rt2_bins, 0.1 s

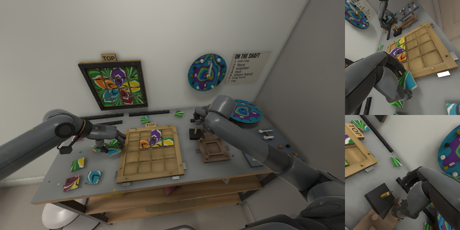R 529 -249 66, 1 -11 -99, 99 10 -1, 60, tips 17 8 124, 27 85 125, 6 84 125, -13 40 67. L 483 166 61, -1 0 -100, -25 97 1, 44, tips 17 -14 124, 26 -75 125, 6 -75 125, -13 -41 58. Base. Camera 131 -17 548, 71 -15 -69, -21 -98 0

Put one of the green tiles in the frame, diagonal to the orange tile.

0 132 112 127 127 129 133 98 128 128 128 128 128 128 128 128 128 128 128 128 122 113 127 128 128 139 176 128 128 128 128 128 128 128 128 128 128 128 128 128 128 128
